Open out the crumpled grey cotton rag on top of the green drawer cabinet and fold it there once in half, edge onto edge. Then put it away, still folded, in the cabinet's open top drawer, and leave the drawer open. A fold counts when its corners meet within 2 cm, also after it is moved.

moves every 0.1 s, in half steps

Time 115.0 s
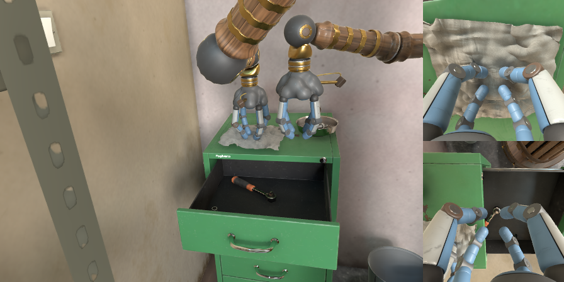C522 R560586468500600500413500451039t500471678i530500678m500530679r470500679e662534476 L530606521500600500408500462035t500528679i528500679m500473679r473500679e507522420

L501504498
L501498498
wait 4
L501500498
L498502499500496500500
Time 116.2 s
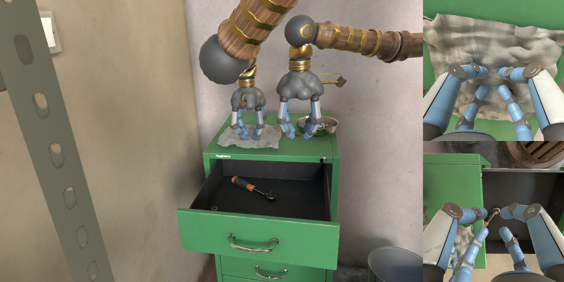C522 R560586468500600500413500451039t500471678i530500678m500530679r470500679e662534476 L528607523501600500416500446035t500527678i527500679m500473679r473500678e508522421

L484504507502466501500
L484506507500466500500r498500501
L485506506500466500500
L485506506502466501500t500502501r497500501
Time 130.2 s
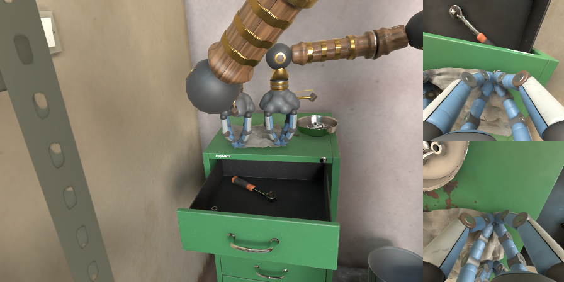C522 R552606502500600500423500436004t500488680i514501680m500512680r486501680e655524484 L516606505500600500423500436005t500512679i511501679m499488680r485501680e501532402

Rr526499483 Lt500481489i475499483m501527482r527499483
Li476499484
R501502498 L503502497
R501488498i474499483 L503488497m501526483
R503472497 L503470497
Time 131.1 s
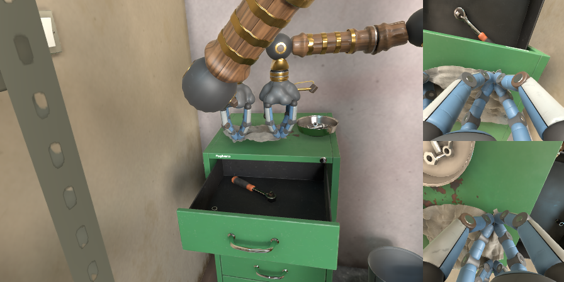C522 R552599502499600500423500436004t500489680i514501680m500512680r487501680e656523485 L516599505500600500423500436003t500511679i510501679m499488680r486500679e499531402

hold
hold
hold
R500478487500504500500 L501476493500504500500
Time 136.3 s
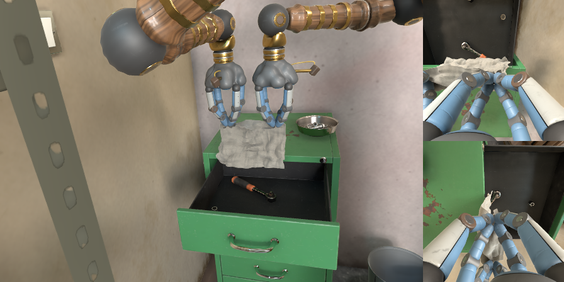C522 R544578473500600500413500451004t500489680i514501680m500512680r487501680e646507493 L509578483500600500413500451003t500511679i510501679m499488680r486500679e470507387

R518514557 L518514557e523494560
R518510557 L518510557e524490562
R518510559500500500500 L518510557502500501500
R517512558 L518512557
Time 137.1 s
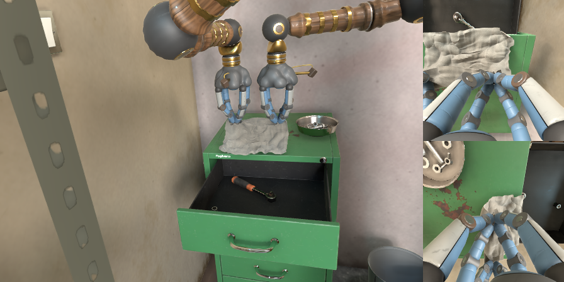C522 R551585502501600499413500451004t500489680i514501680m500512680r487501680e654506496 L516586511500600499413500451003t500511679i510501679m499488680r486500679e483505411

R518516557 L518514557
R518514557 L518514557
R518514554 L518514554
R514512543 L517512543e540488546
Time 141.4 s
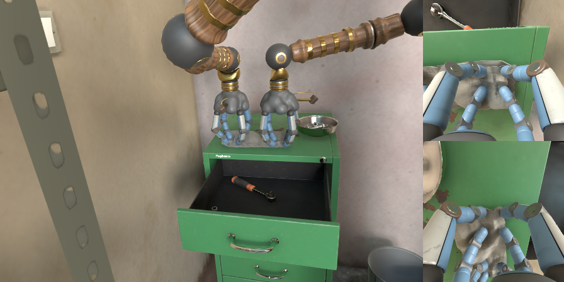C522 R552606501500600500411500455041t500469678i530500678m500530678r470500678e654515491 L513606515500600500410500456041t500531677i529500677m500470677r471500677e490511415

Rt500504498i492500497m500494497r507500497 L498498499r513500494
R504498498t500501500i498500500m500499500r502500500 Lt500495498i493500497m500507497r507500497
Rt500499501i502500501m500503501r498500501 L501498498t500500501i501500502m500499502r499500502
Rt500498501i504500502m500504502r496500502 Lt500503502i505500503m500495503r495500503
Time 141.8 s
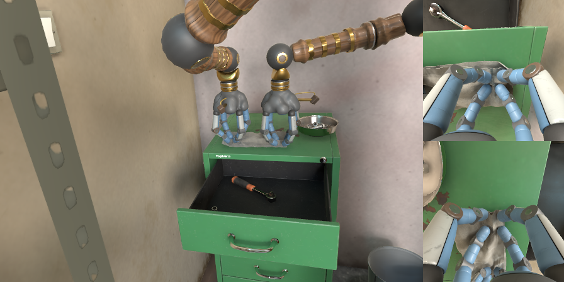C522 R553606501500600500411499455033t500472677i524500676m500525676r476500676e655516490 L512606515500600500410500456022t500523675i519500673m500481674r481500674e490511415

Rt500498501m500503502r497500502 L501498498t500504503i506500504m500494504r494500504
Li505500503r495500503
R501488498i502500501m500502501r498500501 L501488498t500503501i504500502m500496502r496500502
R504468498t500499501e497482510 L501466498t500502501i503500502m500497502
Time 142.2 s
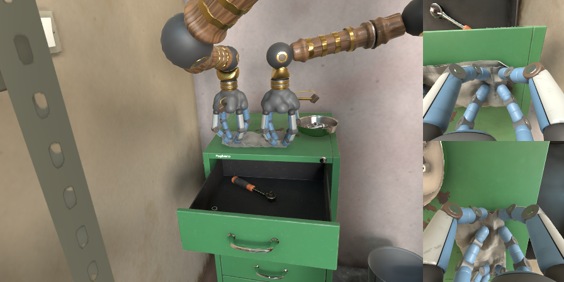C522 R553605501500600500411500455037t500471678i526500678m500528678r473500678e655515491 L512605515500600500410500456032t500527677i525500677m500475677r475500677e490511415

R505446507t500502500i498500499m500498499r502500499 L503446505t500501501r498500501
R508432522t500500501i503500501m500502501r498500501 L509432520t500501501i503500501m500498501r497500501
R512432539 L513432534t500502501i503500501m500497501r496500502
R513442547 L512442541i503500501m500497501
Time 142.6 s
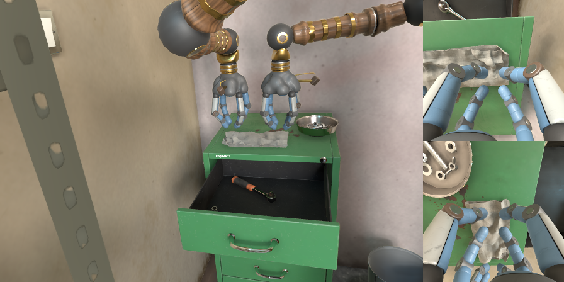C522 R554592505499600500411499455038t500471679i528500678m500529678r472500678e658509495 L513592519500600500410500456035t500528678i527500678m500473678r473500678e489505418

R513458544 L512456539
R510470532 L509470526t500501500
R507482516501500498500 L506480515i501500500r499500500
hold
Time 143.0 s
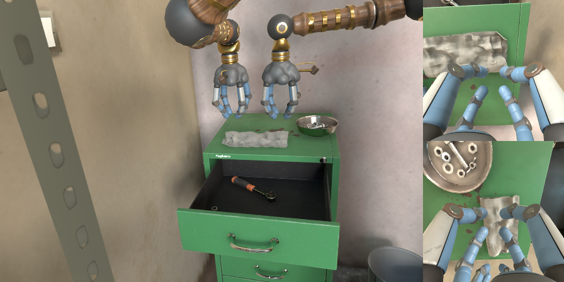C522 R556585513500600500411500455039t500471679i529500679m500530679r471500679e659505497 L515585526500600500410500456039t500530679i529500679m500471679r471500679e492500424

R500496497
hold
hold
hold
R500512500500492500500 L500510497500498500500e506498508
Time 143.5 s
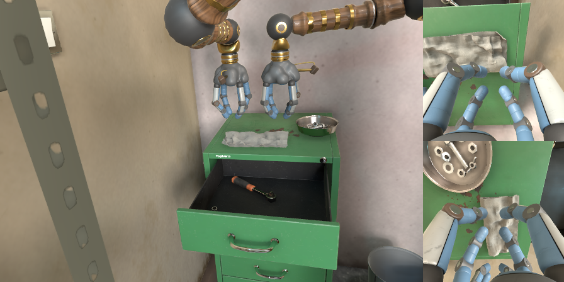C522 R556585513500600500411500455039t500471679i529500679m500530679r471500679e659505497 L515585526500600500410500456039t500530679i530500679m500471679r470500679e492500424

R499524502500484500500e487498500 L498522496500494500500
R497534503500476500500 L497532495500492500500
R497536503502472501500 L495536493500492500500
R499534502502476501500 L497534495500492500500
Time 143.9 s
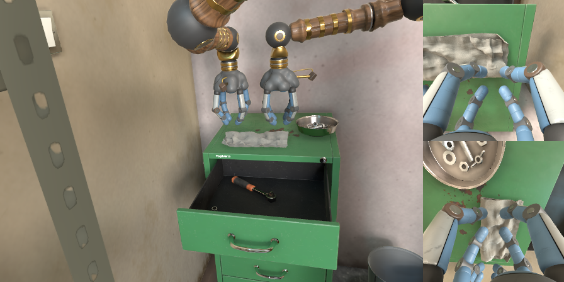C522 R555592514500600500420500440039t500471679i529500679m500530679r471500679e657505497 L514592525500600499413500451039t500530679i530500679m500471679r470500679e493503424

R500530500500484500500 L498528496502494501500
R500530500499492502500 L499528494
R500530500 L500530497
R503530500 L501532498
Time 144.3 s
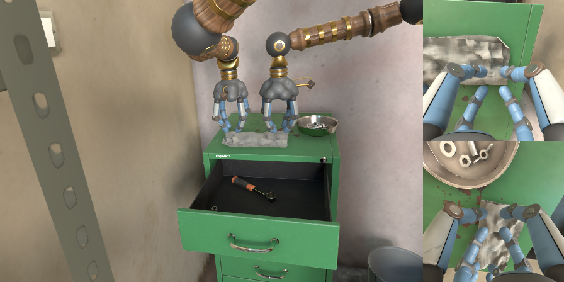C522 R554600515500600499425500434039t500471679i529500679m500530679r471500679e655508495 L513599525500600500414500449039t500530679i530500679m500471679r470500679e496506424

R501532498 L501532498
R501530498 L503528497
R503524497 L503524497
R503514497e490500499 L503512497
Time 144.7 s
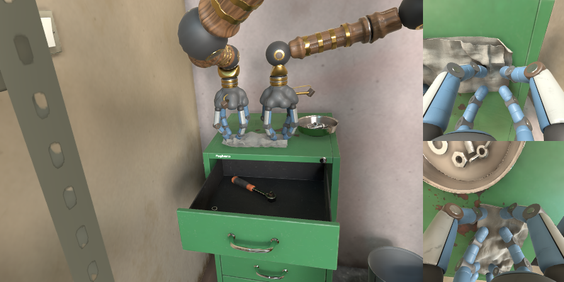C522 R554606515500600499425500434039t500471679i529500679m500530679r471500679e654511493 L513606525500600500414500449039t500530679i530500679m500471679r470500679e498509424

Re492496501 L501502498
Rt500499500 Lm500499500
Ri502500501r499500500
Rt500502500i499500501m500498500r502500500 Lt500498500i498500500m500502500r502500500
R500504500t500504500i497500501m500495500r504500500 L503502497t500496500i496500500m500504500r504500500
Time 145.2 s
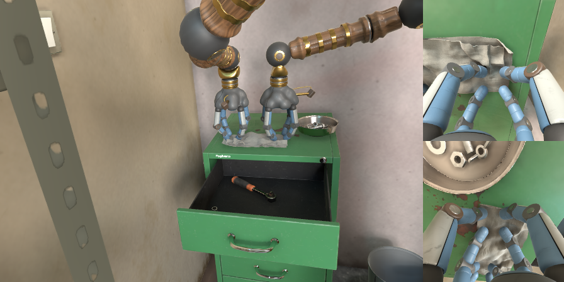C522 R554607515500600500425500434039t500471679i528500678m500530679r471500678e654510494 L513606525499600500414500449038t500529678i529500679m500471679r471500678e499509425

R497504500 L505502497i496500500
R497504500t500504500i496500500m500495500r504500500 L508502496t500496500i496500500m500504500r504500500
R496504499t500504500i497500500m500495500r504500500 L508502496t500496500i496500500m500504500r504500500
Rt500504500i497500501m500495500r504500500 L507502495i496500500m500504500r504500500
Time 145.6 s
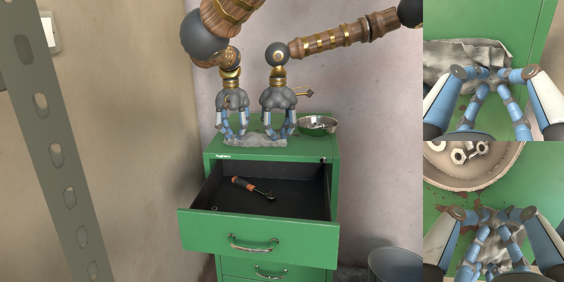C522 R553607515500600499425499434027t500477678i523500678m500524679r476500678e653510493 L514606525499600500414500449028t500524678i524500679m500476679r476500678e499509425

R497502497t500504500i497500501m500495500r504500500 L507502495t500496500i496500500m500504500r504500500
R497502500t500504501i497500501m500495500r504500501 L507502495t500496500i496500500m500504500r504500500
R497504500t500504501i497500501m500495500r504501501 L508502496i496500500m500504500r504500500
R497504500t500505500i496500501m499495500r504501500 L508502496t500496500i496499500m500504500r504500500
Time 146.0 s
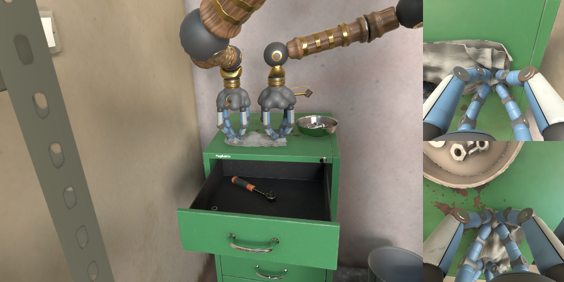C522 R552606515500600499425499434017t500482679i519500678m501518679r481499679e652510493 L515606525499600500414500449019t500519678i520501679m500481679r481500678e499509424

R497504500t500506500i496500501m499495500r505501500 L507502495i496499500m500504500r504500500e506496508
R498504499t500506499i496500500m499494499r505501500 Lt500496500i496499500m500504500r504500500e505496507
Rt500506499i495500500m499494499r505501500 Lt500496500i495500500m500505500r504500500
Rt500502499i495500500m499493499 L503502497t500496500i495500500m501505500r505500500
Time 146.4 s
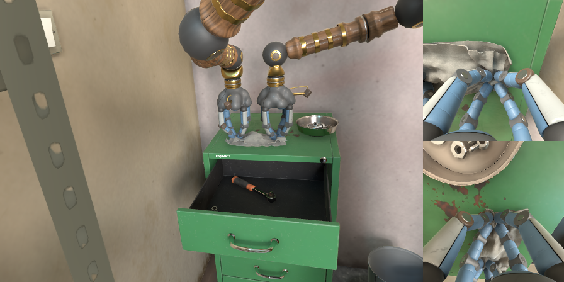C522 R552606515500600500425500434010t500486680i515500679m501515680r484499680e651510493 L516606524499600500414500449011t500515679i517500679m499484679r484500679e498509424

Ri494500500m499498499r501501499 Lt500496500i494500499m501506499r505500500
Rt500507497i493500496m499491495r509501496 Lt500495500i493500499m501507499r506500499
Rt500513493i485500490m499482489r518501490 Lt500494500i493500499m501507499r501500499
Rt500519489i477500484m500474483r526501484 Lt500498499i497500499m501507499
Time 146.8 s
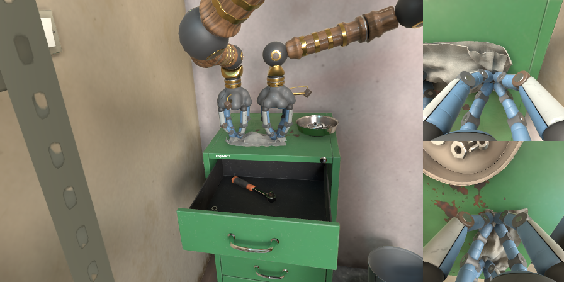C522 R552606515500600499425499434009t500486680i513500679m500515680r485499680e651510493 L516606524499600500414500449006t500513681i514500681m499487681r485500680e498509424

Rt500519489i476500484m500473483r526501483 Lt500494497i491500496m501509496r509500496
Lt500487493i482499490m501518490r519500491
Lt500481489i473499483m501525483r527500485
Lt500480488i471499481m501527481r529500482
R501496498 L501498496
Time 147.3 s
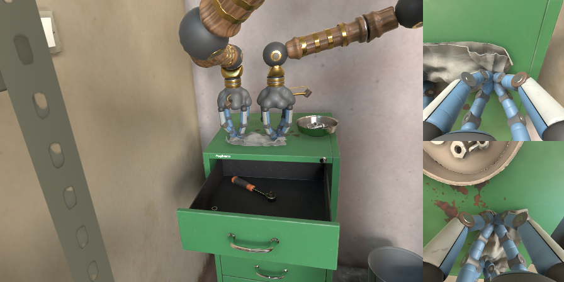C522 R552606515500600500425499434006t500488679i512501679m499514679r486500679e651510493 L516606524500600500414500449003t500512680i513500681m500489681r486500680e498509425

R501478498501500498500 L503480497
R501464498 L501466498i472500482
R501460498 L500460497
R503468497 L504468495500498497500
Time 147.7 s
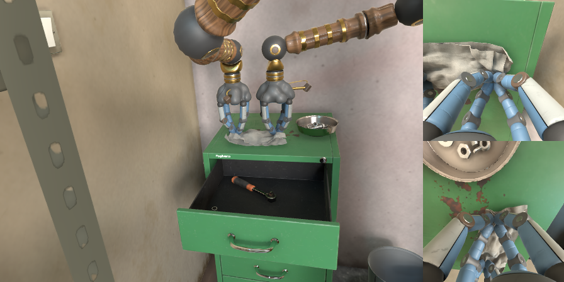C522 R552600516500600500425500434006t500488679i512501679m499514679r486501679e652508495 L516601524500600500414500449003t500512680i513500680m500489680r487500680e496507423

R503484497
L501496498500500500500
hold
hold
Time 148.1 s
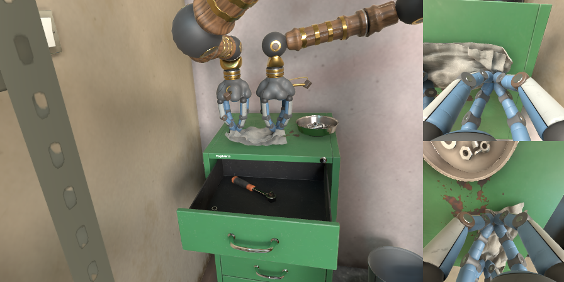C522 R552599515500600500425500434006t500488679i512501679m499514679r486501679e652507495 L516599524500600500414500448003t500512680i513500680m500489680r487500680e495507423

hold
hold
L501498496
hold
hold
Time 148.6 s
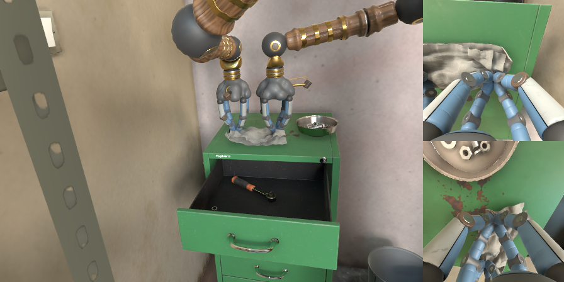C522 R552599515500600500425500434006t500488679i512501679m499514679r486501679e652507495 L516599524500600500414500448003t500512680i513500680m500489680r487500680e495507423

hold
R501472496 L501472498500502500500
R501444493502502501500e503476513 L501444496e488474508
R502426488502504501500e504468517 L501424493499504502500e481464505
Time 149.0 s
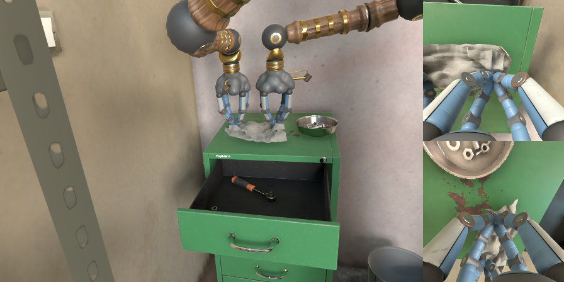C522 R551591515500600501424500435006t500488679i512501679m499514679r486501679e653504497 L516591524500600500414500449003t500512680i513500680m500489680r487500680e493504423

R501422480500504500500e503470515 L502420486e479468501
R501432462 L501434464500504500500e469482482
R500452438498502499500 L500452440
R498476421 L498476421
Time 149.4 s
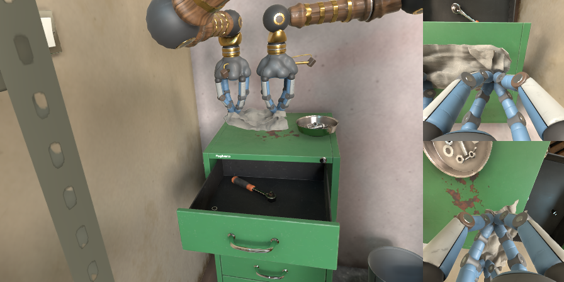C522 R551578504500600501422500437006t500488679i512501679m499514679r486501679e656500499 L516578515500600501413500451003t500512680i513500680m500489680r487500680e484500416

R498492412 L499492413
R499500411e492516491 L499500411e467518439
R501502412e489514491 L501502412e470514439
R502502413e488516490 L502504410
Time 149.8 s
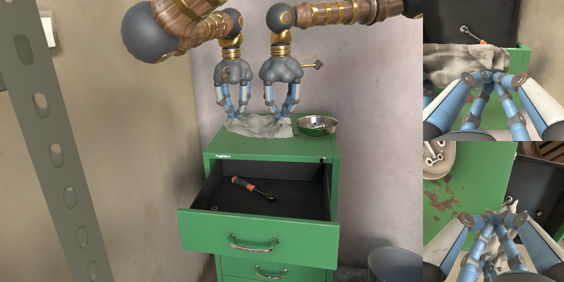C522 R551578485500600501422501437006t500488679i512501679m499514679r486501679e655504497 L515578495500600501413500451003t500512680i513500680m500489680r487500680e475504400

R502504413e485520487 L502506410
R501512415e484524484 L501512412
R501520415e481526482 L501520415
R501528418e481528479 L502528416
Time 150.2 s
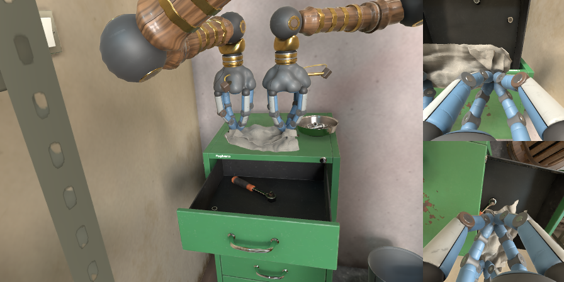C522 R550580468500600501423501437006t500488679i512501679m499514679r486501679e651509494 L515580478500600501413500451003t500512680i513500680m500489680r487500680e470509383

R501534420e482530477 L501534420
R502540426e482530477 L500542425497500500500
R501548430 L501548430
R499560448499500502500 L499560445
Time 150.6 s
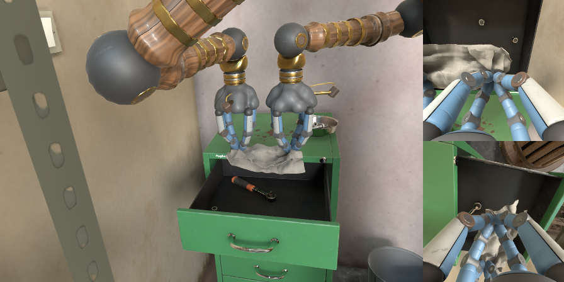C522 R550591450500600501423501437006t500488679i512501679m499514679r486501679e647516489 L514591460500600500413500451003t500512680i513500680m500489680r486500680e469515367

R499572460 L498572459
R499576473 L499576473
R498574483e491524477 L497572482
R500556487 L500556487
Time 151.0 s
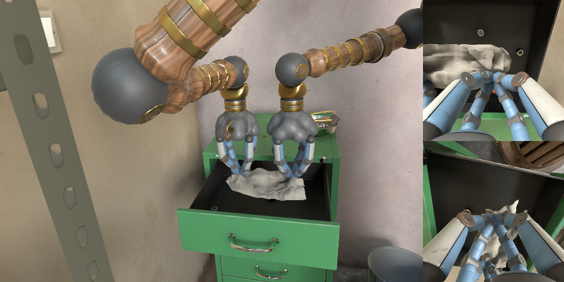C522 R549608445500600500423500437006t500488679i512501679m499514679r486501679e645523482 L513608454500600500413500451003t500512680i513500680m500489680r486500680e472521360

R499536492 L501536490
R502518494 L499516494
hold
hold
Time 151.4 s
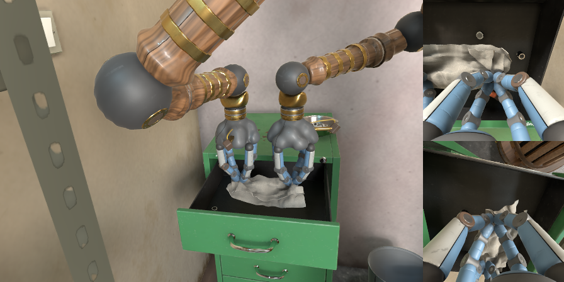C522 R549612444500600500423500437006t500488679i512501679m499514679r486501679e645525481 L513611454500600500413500451003t500512680i513500680m500489680r486500680e473522359

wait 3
L503498500
hold
hold
R502520504 L505520504
R504542508 L505542509
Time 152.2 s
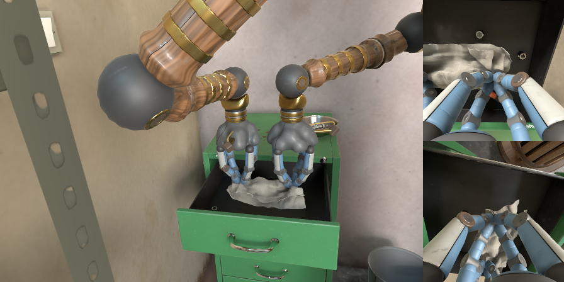C522 R549615444500600500422500437006t500488679i512501679m499514679r486501679e645525480 L513615454500600500413500451003t500512680i513500680m500489680r486499680e474523360

R504552511 L504554511
R504556514 L503556513
R505558512 L504558514
R505556512e495512488 L504558514
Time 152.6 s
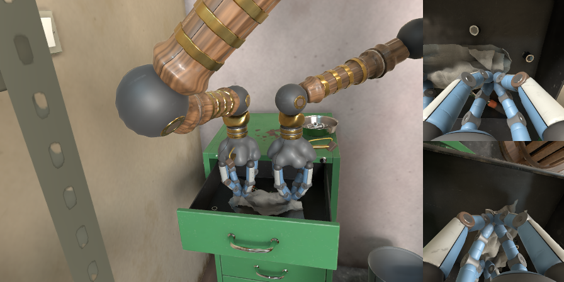C522 R549626447500600500423500437006t500488679i512501679m499514679r486501679e646529477 L514626457500600499413500451003t500512680i513500680m500489680r486499680e478527364

R507552514e495510491 L507554514
R507548514e496512489 L507546514
R507538511 L505536509
R505528507 L505528507
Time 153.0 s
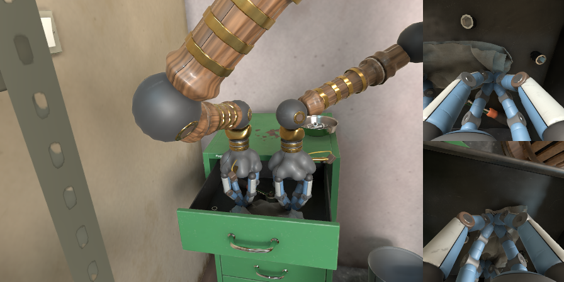C522 R550638451500600500423500437006t500488679i512501679m499514679r486501679e645532475 L515638461500600499413500451003t500512680i513500680m500489680r486499680e483532368

R503522505 L503522505
R505518504 L503518505
R504510501
L503502500
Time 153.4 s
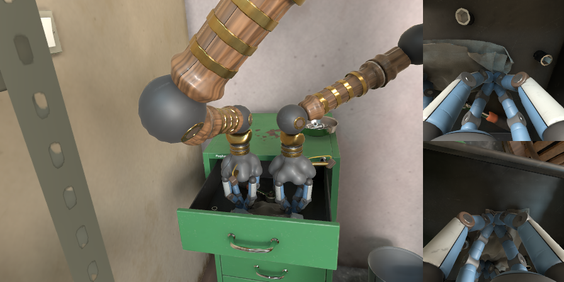C522 R551641451500600500423500437006t500488679i512501679m499514679r486501679e645533473 L515642462500600500413500451003t500512680i513500680m500489680r486500680e485533369

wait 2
L501500498
Rt500515491i479499486m501477485r522499486 Lt500484490i475500484m500524484r525500485
R504500498t500502495i494499493m501492492r508499493 L500500500t500497494i491500491m500508491r509500491
R506500499t500487499i512499499m501510498r489499499 L497500500t500515499i511500497m500488497r490500497
R507500498t500481500i519499501m501518500r482500500 L497500500t500520500i519500499m501480499r482501499
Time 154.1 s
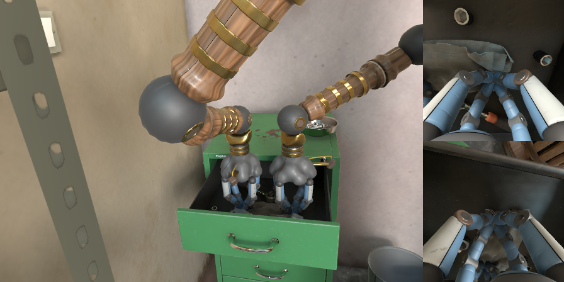C522 R551642451500600500422500437010t500485677i514500676m500514677r486500677e646533473 L514642462500600500413500451007t500514677i514501677m499487677r485500677e485533369

Rt500480502i521500503m500521502r479500502 L497498500t500521501i521499501m501477501r480500501
R505498497t500490501i513500502m500513502r487500502 Lt500510500i513499502m500486502r487500502
R507498498i505500501m500505501r495500501 L498498499t500502500r495500501
R506500499t500501500i501500500 L497500500m500499501
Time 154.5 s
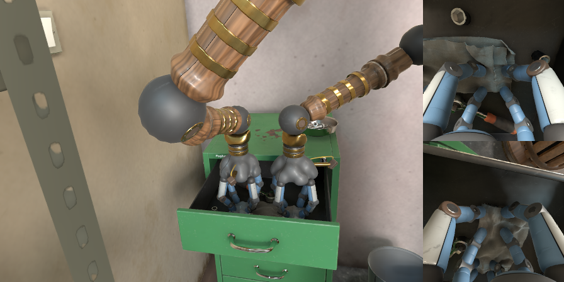C522 R552642451500600500423500437046t500467679i532500679m500533679r467500679e647533473 L513642462500600500413500451046t500533678i533500679m500468678r467500679e485533369

R506500499r501500500 Lt500498499i497500499m500503499r503500499
R507500498m500499500 L499498502t500495498i492500497m500508497r508500497
L497498500t500494498i490500496m500510496r510500496
R504500498 L497500500m500507497r507500497
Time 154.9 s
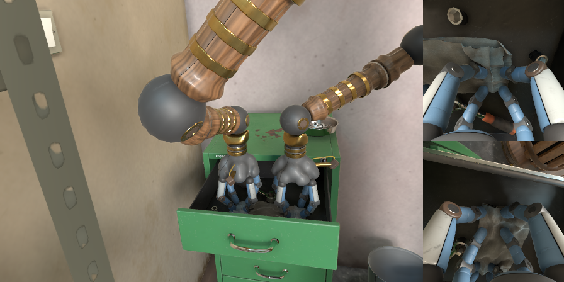C522 R553642451500600500422500437045t500468679i532500679m500532679r468500679e647533473 L513642462500600500413500451035t500528677i526500676m500474676r474500676e484533370

R505500497 Lt500499500i498500500m500502500r502500500
Li501500501m500498501r498500501
Lt500502501i503500502m500497502r497500502
Lm500497502r497500502
Lt500502501i503500501
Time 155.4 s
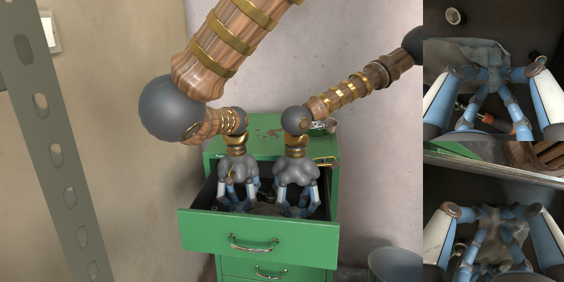C522 R553642450500600500422500437045t500468679i532500678m500532679r468500679e648533473 L512642462500600500413500451034t500528677i526500677m500474677r474500677e484533370

R503498500 L501496498i503500501m500498501r498500501
R503482500 L501480498r498500501
R503458500 L501458498t500501501m500498501e482482500
R503432500 L503432500t500502501i503500501m500496501r496500501
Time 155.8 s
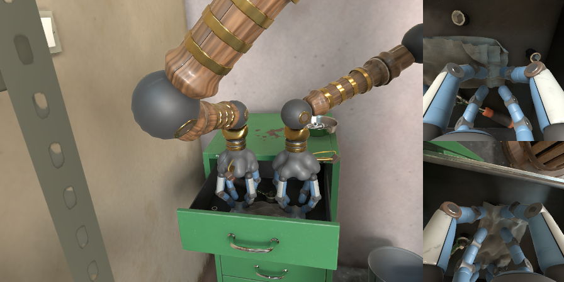C522 R553638451500600500422500437045t500468679i532500679m500532679r468500679e649532475 L512638462500600500413500451037t500529678i528500678m500472678r472500678e482531369

R503416500e501470530 L502412501t500503501i504500501m500496501r496500501
R504406501 L499404502
R508402499500500497500 L496402502m500498500r498500500
R514400502 L493400505
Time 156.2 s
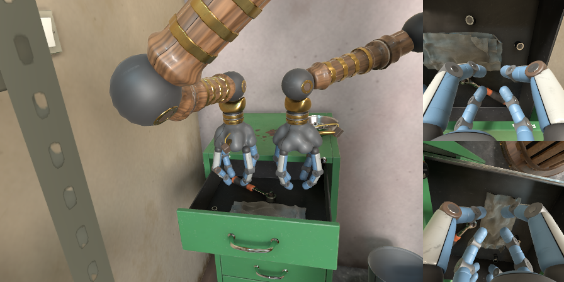C522 R554618451500600501422500437045t500468679i532500679m500532679r468500679e651526482 L511617463500600500413500451044t500532679i532500679m500468679r468500679e476524367

R518402500e513466531 L494400508
R520408501e513466529 L491408511
R520418501e509470523 L492418509
R516436500e506478518 L495436506
